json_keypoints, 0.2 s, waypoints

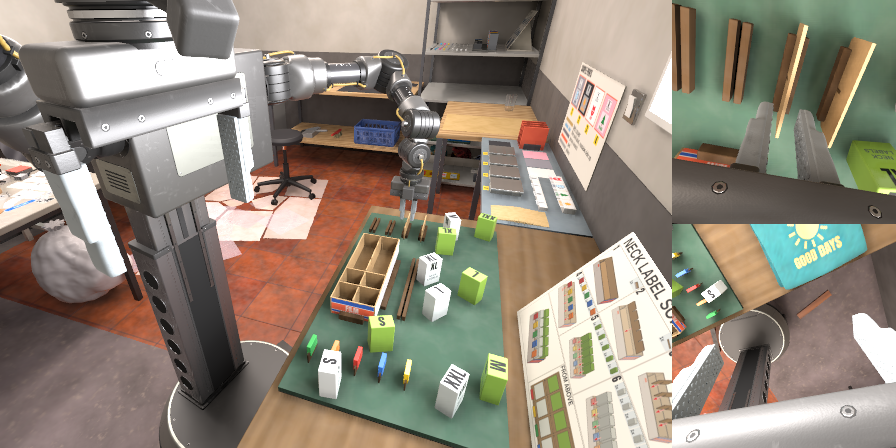R 519 -361 513, 0 0 -100, 0 -100 0, 110. L 411 454 86, 0 0 -100, 98 22 0, 20. Base. Camera 746 -505 648, -46 73 -51, 85 52 -1
{"right": {"points": [519.5, -361.2, 633.0, 519.4, -296.2, 513.0, 519.4, -426.2, 513.0]}, "left": {"points": [411.1, 453.4, 205.8, 430.2, 458.1, 85.8, 391.2, 449.4, 85.9]}, "base": [0.0, 0.0, 0.000]}

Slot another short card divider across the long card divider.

{"right": {"points": [519.6, -361.4, 632.9, 519.6, -296.4, 512.9, 519.6, -426.4, 512.9]}, "left": {"points": [409.7, 453.3, 189.6, 429.7, 458.0, 69.7, 390.7, 449.3, 69.5]}, "base": [0.2, 0.0, 0.000]}
